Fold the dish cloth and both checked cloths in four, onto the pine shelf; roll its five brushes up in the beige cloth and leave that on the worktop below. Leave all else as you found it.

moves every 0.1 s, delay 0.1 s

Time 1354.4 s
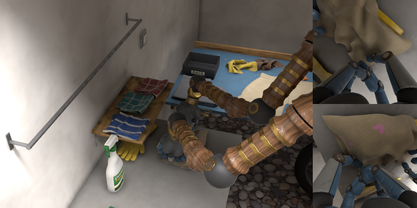C536 R529823625473594477417466456028t500478663i475500613m500525679r514500653e603734555 L517822580496597524595512470038t500520675i475500613m500463679r515500652e551727468

Rt500499501
hold
L501500500
Rt500499502
L501501500
hold
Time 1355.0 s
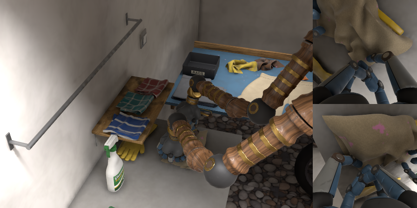C536 R529823625473594477417466456029t500477664i475500613m500525679r514500653e603734555 L517822581496597524595512470038t500520675i475500613m500463679r515500652e551727468

Rt500499502 L501501500t500499499
Rt500499502 Lt500498497
Rt500499502
R501500500t500499502 Lt500501499
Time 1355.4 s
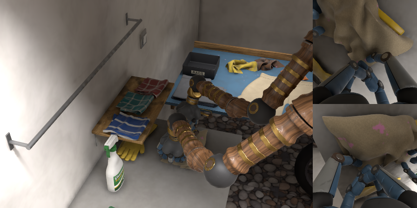C536 R529823625473594477417465456030t500476667i475500613m500525679r514500653e603734555 L517823581496597523595512470036t500518672i475500613m500463679r515500652e551727468

Rt500499502 Lt500500499
Rt500498503 Lt500500498
Rt500498502 Lt500499498m499500500
Rt500499499 L501499499t500499498
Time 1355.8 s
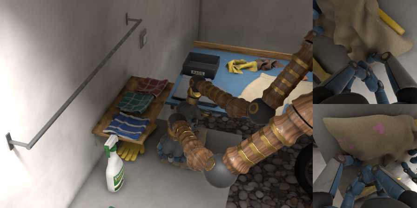C536 R529822625473594477417466456029t500477668i475500613m500525679r514500653e603734555 L517823581495597524595512470035t500518670i475500613m500463679r515500652e551727468

Rt500497499 Lt500498498
Rt500497499 L501499500
Rt500498499 Lt500498497
Rt500499499 Lm501500500
Rt500500498 Lt500498498
Lt500499499
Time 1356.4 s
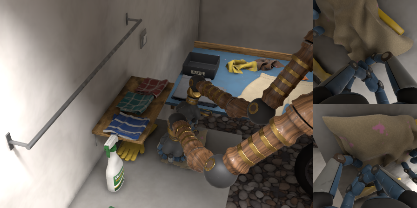C536 R529823625474594477417466456028t500478664i475500613m500525679r514500653e603734555 L517823581496597524595512470032t500514666i475500613m500463679r515500652e551727468

Rt500500499
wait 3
R501498499502497500500 Lt500501501
R500496499503494499500t500499501
R500494499504491498500 Lt500501501
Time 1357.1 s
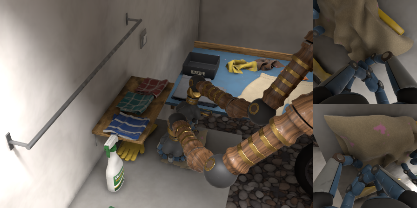C536 R529822625475594478418467453028t500478663i475500613m500525679r514500653e604735555 L517823581496597524595512470032t500514666i475500613m500463679r515500652e551727468

R500494499505489497500 Lt500500501
R500493499506488497500t500500501 Lt500500501
R500492499506488497500 Lt500501502
R500493499506488496500t500499501 Lt500501502
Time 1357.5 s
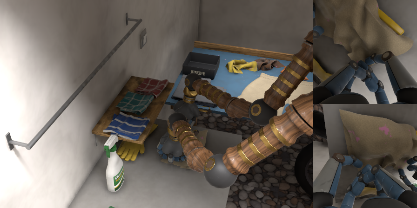C536 R529820625482597482426475437028t500478664i475500613m500525679r514500653e605736556 L517823581496597524595512470032t500515667i475500613m500463679r515500652e551727468

R500494499505489497500t500499501e497499502 Lt500501502
R501494499504491498500t500499502
R500495499504493498500 Lt500499498
R501497500503496499500t500499502 Lt500500498
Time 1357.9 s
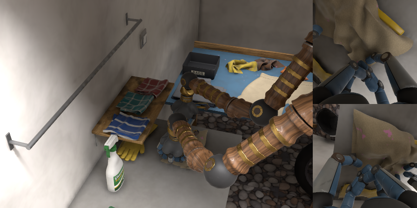C536 R529817625489599487436483425029t500477666i475500613m500525679r514500653e606737556 L517823581496597524595512470033t500516670i475500613m500463679r515500652e551727468

Rt500499502
Rt500499502 Lt500499498
Rt500499502
Rt500499502 Lt500498498
Rt500487503
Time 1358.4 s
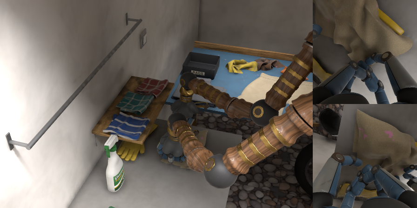C536 R529817625490599489438485423030t500475669i475500613m500525679r514500653e607737556 L517823581496597524595512470032t500515666i475500613m500463679r515500652e551727468

Rt500488502
hold
Rt500491500
Rt500491500
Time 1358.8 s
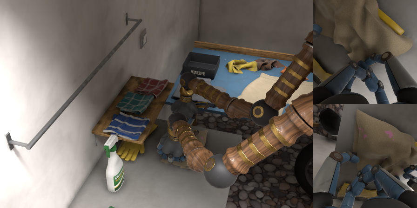C536 R529817625490599489438485423043t500463672i475500613m500525679r514500653e607737556 L517823581496597524595512470031t500513665i475500613m500463679r515500652e551727468

Rt500491500
Rt500491499 Lt500501501
Rt500491499
Rt500491499 Lt500501501
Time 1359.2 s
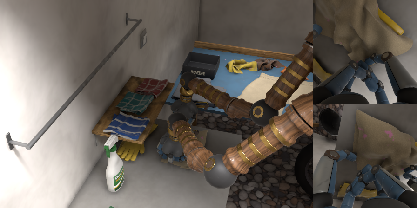C536 R529817625490599489438485423053t500453671i475500613m500525679r514500653e607737556 L517823581496597524595512470031t500513665i475500613m500463679r515500652e551727468

Rt500491499
Rt500493499 Lt500500501
Rt500496498
Rt500499498 Lt500501502
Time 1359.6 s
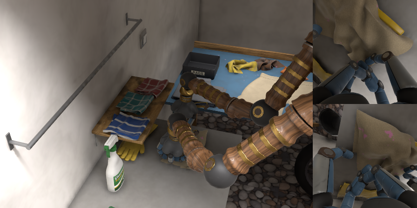C536 R529817625490599489438485423065t500441670i475500613m500525679r514500653e607737556 L517823581496597524595512470032t500514667i475500613m500463679r515500652e551727468

Rt500501498 Lt500501502
Rt500502498 L501500500t500501502
Rt500502498
Rt500502498 L501501500t500499498
Rt500503498 Lt500500498
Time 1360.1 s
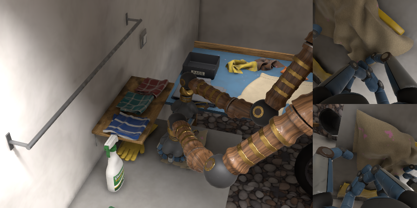C536 R529817625490599489438485423064t500442667i475500613m500525679r514500653e607737556 L517823581496597524595512470033t500516669i475500613m500463679r515500652e551727468

Lm499499501
Rt500502499 Lt500500498m499498501
Rt500501499 Lt500499498m499497502
Lt500498498
Lm499496502
Lm499495502
Lt500492501m499497501
Lt500492503m500506501
Lt500492502
